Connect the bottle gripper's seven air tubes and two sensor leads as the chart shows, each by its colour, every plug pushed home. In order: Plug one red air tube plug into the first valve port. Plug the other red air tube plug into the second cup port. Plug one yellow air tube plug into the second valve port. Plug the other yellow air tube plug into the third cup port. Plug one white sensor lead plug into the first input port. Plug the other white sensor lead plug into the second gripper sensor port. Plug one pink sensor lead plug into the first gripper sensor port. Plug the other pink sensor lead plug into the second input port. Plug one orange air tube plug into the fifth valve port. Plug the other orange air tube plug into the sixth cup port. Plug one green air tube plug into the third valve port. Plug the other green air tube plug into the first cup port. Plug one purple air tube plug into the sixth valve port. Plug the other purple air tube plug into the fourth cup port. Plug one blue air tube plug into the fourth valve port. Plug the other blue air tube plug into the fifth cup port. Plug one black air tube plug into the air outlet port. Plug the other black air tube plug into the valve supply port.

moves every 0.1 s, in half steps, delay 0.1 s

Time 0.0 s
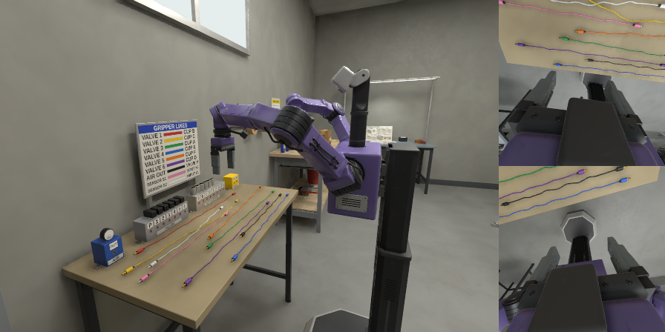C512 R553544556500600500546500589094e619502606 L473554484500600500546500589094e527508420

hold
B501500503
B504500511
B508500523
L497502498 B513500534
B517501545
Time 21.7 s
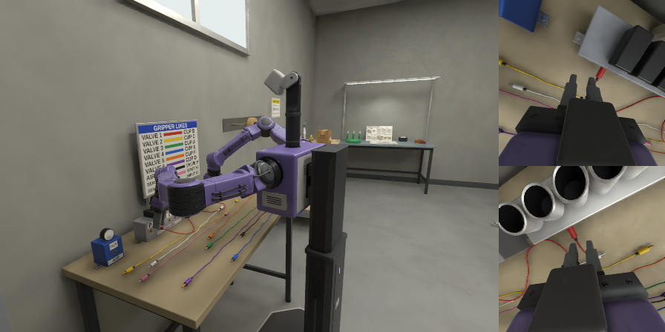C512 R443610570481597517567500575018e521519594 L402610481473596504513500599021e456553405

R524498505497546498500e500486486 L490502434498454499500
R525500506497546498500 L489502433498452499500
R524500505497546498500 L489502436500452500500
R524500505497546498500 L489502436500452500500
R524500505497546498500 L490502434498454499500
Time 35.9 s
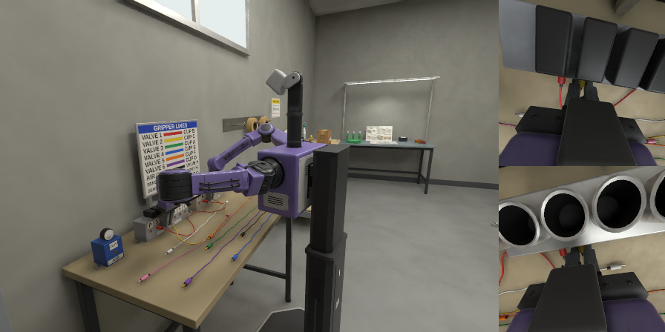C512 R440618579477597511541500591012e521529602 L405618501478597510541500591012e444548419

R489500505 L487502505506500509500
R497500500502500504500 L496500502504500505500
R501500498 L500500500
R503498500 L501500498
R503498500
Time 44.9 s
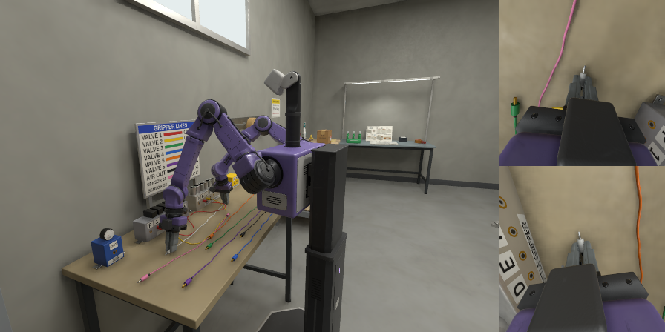C512 R462626586510597524592500462010e518517586 L421626462490597476407500538010e464499485

L500500500e489492460
R506492499 L504492498498500496500e495490459
R511480495 L510478497495500489500
R532464486498500499500 L525462493492500480500
R560452474498502496500 L545452488488502469500
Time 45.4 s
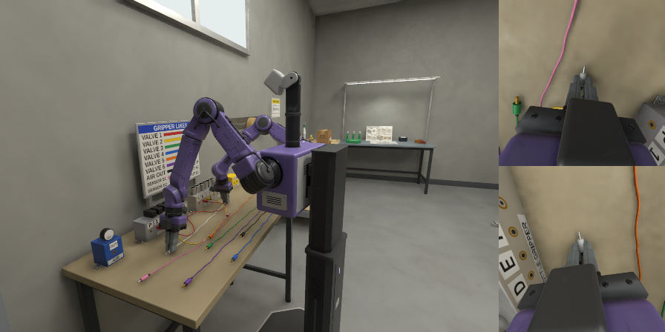C512 R463625586510597524592500462010e519515586 L421625462492597475408503538010e463497476

R591448462497502490500e550428472 L564448482484504464500
R610450456495502487500e554422455 L575450477483504461500
R621456454494504484500 L580454474483504461500
R624458453493504483500 L583456473483506461500
R625458459493504485500 L584454479482508463500e527486497
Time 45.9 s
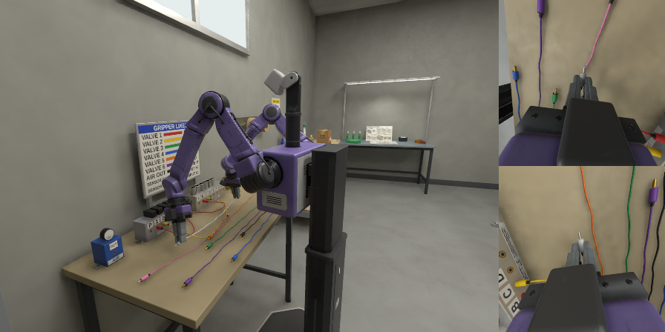C512 R482615578515596521592494461010e529500579 L434614458515592465412529538010e469492472

R625456473495500487500 L585450492483510466500e533486502
R610454507497496490500 L577450523487516474500e547482509
R584454555500488497500e599470544 L565452561494524488500e566478518
R556456597502482504500e607482564 L549456596502530501500e578476519
R538460623503478510500e609494568 L540460617507534507500e566478493
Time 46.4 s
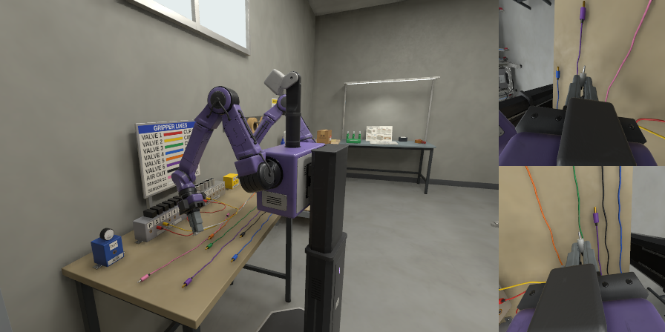C512 R505606574522596519591486462010e548490581 L450605457530583454424550541010e478487473

R527464620503480510500e601500558 L535466613509532509500e502490425
R520468603504482508500e587506543 L528470599509528509500e458502397
R515470586505484506500e574508533 L520476583510524510500e459506424
R511472581505484506500e571512531 L514478584511522508500e488502479
R509474590504480508500e581530552 L520476603513526509500e510496520
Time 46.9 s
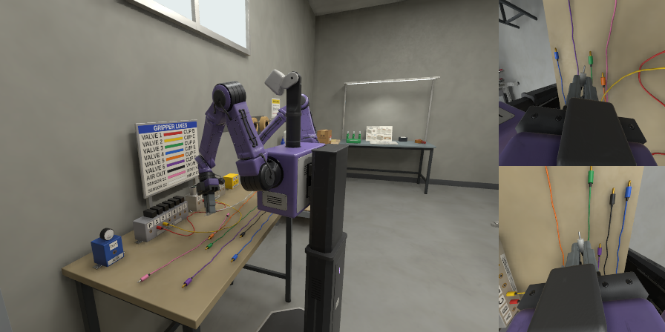C512 R513597599512597523597493477010e570490594 L458596482512587452434543562010e481485461

R510476596503474510500e592558581 L527474625515530510500e510498531
R504478591501470508500e591578589 L531478635515532513500e494504533
R499482578501468506500e573578577 L529484636518530513500e491508540
R489486563503466502500e548562554 L524488635522530511500e498508550
R483488552503464500500e531548536 L521492636523530509500e508506557
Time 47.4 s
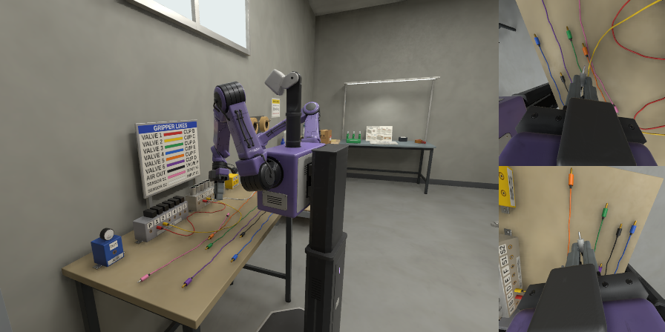C512 R514592618501597525600500496010e588502609 L463591508494592460446531578010e481486468

R482490546503464500500e521542532 L523494637523530509500e510510561
R481492543500464500500e520552534 L525494641523528509500e512514563
R481492543500464500500e521560539 L527494642523528509500e512516563
R480492542500462500500e519566538 L525494641524530507500e512518563
R480492542502462501500e516566536 L525494641524530507500e510520561
